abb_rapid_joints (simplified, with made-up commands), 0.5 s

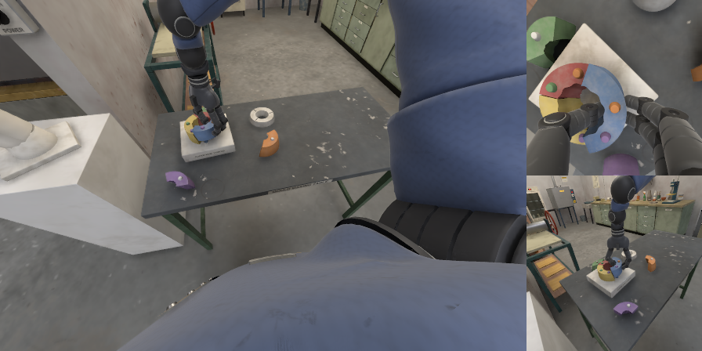R joints 124 18 -126 112 -55 19 -36, 709 -25 102, 3 3 -100, -81 -59 -4, 25, tips 0 -23 175, 15 24 177, -15 24 177. Torso joints 575. Base. Camera 125 -29 578, 52 -19 -83, -34 -94 0
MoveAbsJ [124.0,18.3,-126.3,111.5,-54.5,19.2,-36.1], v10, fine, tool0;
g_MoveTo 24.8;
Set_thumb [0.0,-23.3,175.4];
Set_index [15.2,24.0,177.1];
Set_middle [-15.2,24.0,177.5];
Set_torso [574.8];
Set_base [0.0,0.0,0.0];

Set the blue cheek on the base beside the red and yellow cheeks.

MoveAbsJ [122.7,18.1,-126.7,111.6,-54.2,17.5,-36.2], v40, fine, tool0;
g_MoveTo 9.9;
Set_thumb [0.0,2.2,164.3];
Set_index [15.2,4.2,170.2];
Set_middle [-15.2,3.1,169.5];
